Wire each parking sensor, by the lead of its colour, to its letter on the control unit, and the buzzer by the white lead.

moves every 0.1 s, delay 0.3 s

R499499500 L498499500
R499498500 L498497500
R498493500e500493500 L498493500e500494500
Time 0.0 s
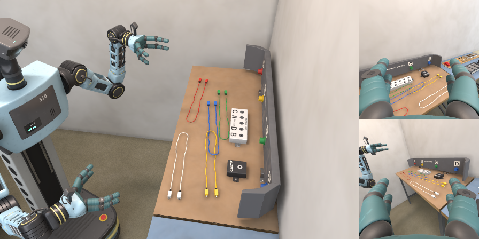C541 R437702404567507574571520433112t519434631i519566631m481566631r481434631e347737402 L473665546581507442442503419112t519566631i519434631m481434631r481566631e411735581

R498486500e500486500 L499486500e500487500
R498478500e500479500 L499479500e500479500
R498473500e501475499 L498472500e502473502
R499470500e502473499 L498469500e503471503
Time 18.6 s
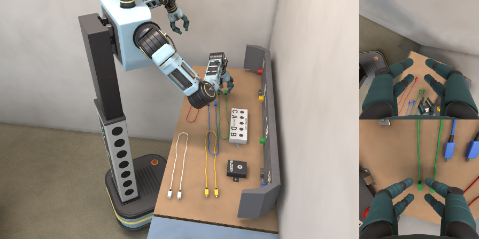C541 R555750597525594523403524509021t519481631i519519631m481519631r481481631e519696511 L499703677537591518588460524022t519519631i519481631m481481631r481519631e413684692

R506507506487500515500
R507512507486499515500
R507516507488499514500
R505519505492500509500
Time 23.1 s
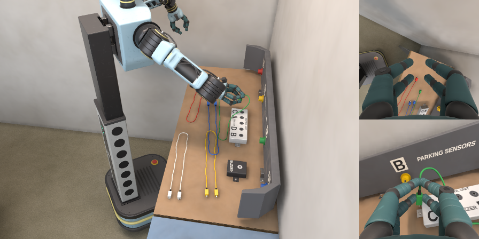C541 R570737560596523485480519404000t519497630i519506632m481512631r481489630e526683504 L499703677537591518588460524022t519519631i519481631m481481631r481519631e414684692

R502509497487499490500
R501506499491499494500
hold
hold
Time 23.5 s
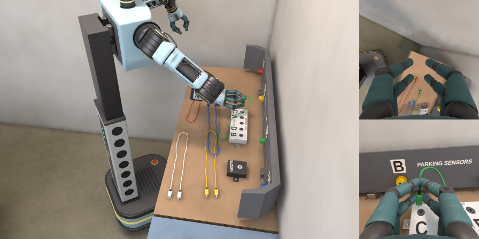C541 R572740558599503484484502401000t519497630i519506632m481512631r481489630e525688509 L499703677537591518588460524022t519519631i519481631m481481631r481519631e414684692

hold
R499506499499501499500
R498511499497501498500
R498513500
R498510500
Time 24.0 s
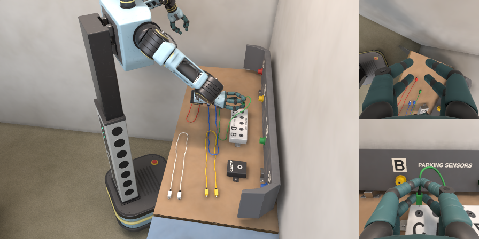C541 R572741558599500484484498401000t519497630i519506632m481512631r481489630e525689511 L499703677537591518588460524022t519519631i519481631m481481631r481519631e414684692

R499508499
R499508499
R499508500
R499508500
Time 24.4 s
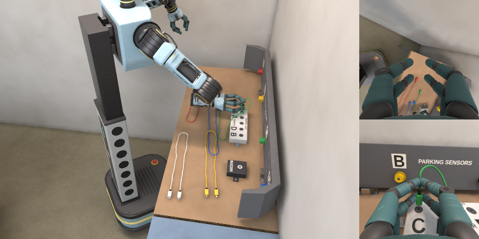C541 R571745558599498484483496401000t519497630i519506632m481512631r481489630e524692513 L499703677537591518588460524022t519519631i519481631m481481631r481519631e414684692

R499509499
R500511499
R500512499
R500512499
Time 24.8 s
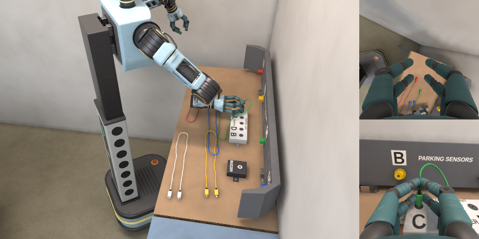C541 R571747558599498483483496401000t519497630i519506632m481512631r481489630e523693515 L499703677537591518588460524022t519519631i519481631m481481631r481519631e414684692

R500509499
hold
hold
hold
